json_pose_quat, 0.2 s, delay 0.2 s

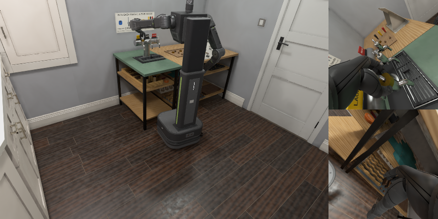R 164 -299 601, -7 -19 -98, 99 13 -10, 81, tips 13 -10 103, 18 89 104, 3 90 105, -11 90 102, -24 88 86. L 619 205 995, 0 -1 -100, -30 95 -1, 28, tips 13 -19 104, 19 -60 105, 4 -60 105, -9 -35 47, -18 -35 43. Base. Camera -1463 990 1515, 74 -39 -55, -44 -90 5
{"right": {"position": [0.164, -0.299, 0.601], "rotation": [0.034, 0.651, 0.752, -0.094], "gripper": 0.081, "thumb": [0.013, -0.010, 0.103], "index": [0.018, 0.089, 0.104], "middle": [0.003, 0.090, 0.105], "ring": [-0.011, 0.090, 0.102], "little": [-0.024, 0.088, 0.086]}, "left": {"position": [0.619, 0.205, 0.995], "rotation": [0.002, 0.151, -0.989, 0.006], "gripper": 0.028, "thumb": [0.013, -0.019, 0.104], "index": [0.019, -0.060, 0.105], "middle": [0.004, -0.060, 0.105], "ring": [-0.009, -0.035, 0.047], "little": [-0.018, -0.035, 0.043]}, "base": [0.000, 0.000, 0.000]}

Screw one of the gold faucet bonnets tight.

{"left": {"gripper": 0.037, "thumb": [0.013, -0.014, 0.105], "index": [0.020, -0.065, 0.105], "middle": [0.004, -0.064, 0.105], "ring": [-0.009, -0.036, 0.047], "little": [-0.018, -0.034, 0.043]}}
